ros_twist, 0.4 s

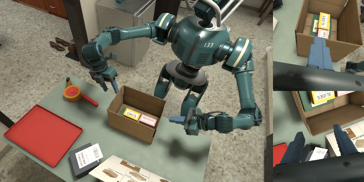R 548 -241 294, -3 32 -95, -13 94 32, 54. L 508 68 247, 10 -84 -54, -99 -12 0, 0. Base. Camera 910 78 893, -55 -28 -79, -51 86 6

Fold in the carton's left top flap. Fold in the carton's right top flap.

right_twist: {linear: {x: -0.030, y: 0.041, z: -0.132}, angular: {x: 0.00, y: 0.00, z: 0.00}}
right_gripper: {position: 0.092}
left_twist: {linear: {x: -0.024, y: -0.018, z: -0.114}, angular: {x: 0.00, y: 0.00, z: 0.00}}
left_gripper: {position: 0.000}
cmd_vel: {linear: {x: 0.000, y: 0.000}, angular: {z: 0.000}}
